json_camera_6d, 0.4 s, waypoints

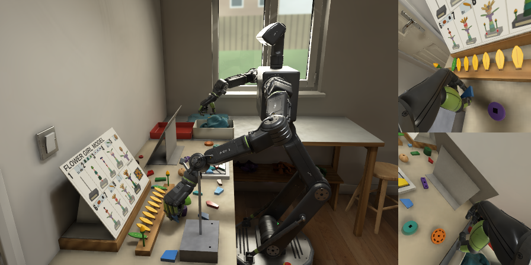R 51 -106 1834, 2 95 31, -98 8 -20, 21, tips 16 21 107, 17 72 108, 6 43 74, -10 40 66, -22 39 60. L -90 312 1054, 2 95 31, 85 -18 49, 6, tips 15 -32 124, 15 -62 125, 6 -44 67, -10 -41 59, -21 -41 54. Base. Camera 1438, -2 -95 -31
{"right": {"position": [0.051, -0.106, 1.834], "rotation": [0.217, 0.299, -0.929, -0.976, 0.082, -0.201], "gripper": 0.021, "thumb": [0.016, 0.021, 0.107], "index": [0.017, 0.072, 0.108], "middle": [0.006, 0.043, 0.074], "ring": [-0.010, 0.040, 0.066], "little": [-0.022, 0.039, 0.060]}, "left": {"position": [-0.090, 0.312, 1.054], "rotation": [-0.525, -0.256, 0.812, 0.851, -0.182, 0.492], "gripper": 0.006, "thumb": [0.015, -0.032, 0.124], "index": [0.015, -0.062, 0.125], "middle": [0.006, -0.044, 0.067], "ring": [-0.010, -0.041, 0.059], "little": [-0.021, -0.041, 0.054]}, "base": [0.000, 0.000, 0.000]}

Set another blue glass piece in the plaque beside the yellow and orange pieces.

{"right": {"position": [0.052, -0.106, 1.835], "rotation": [0.217, 0.298, -0.930, -0.976, 0.081, -0.202], "gripper": 0.022, "thumb": [0.017, 0.021, 0.107], "index": [0.017, 0.072, 0.108], "middle": [0.006, 0.043, 0.074], "ring": [-0.010, 0.040, 0.065], "little": [-0.021, 0.039, 0.058]}, "left": {"position": [-0.074, 0.241, 1.130], "rotation": [-0.383, -0.280, 0.880, 0.924, -0.137, 0.358], "gripper": 0.000, "thumb": [0.015, -0.038, 0.123], "index": [0.016, -0.057, 0.124], "middle": [0.006, -0.044, 0.067], "ring": [-0.010, -0.042, 0.060], "little": [-0.021, -0.040, 0.055]}, "base": [0.000, 0.000, 0.000]}
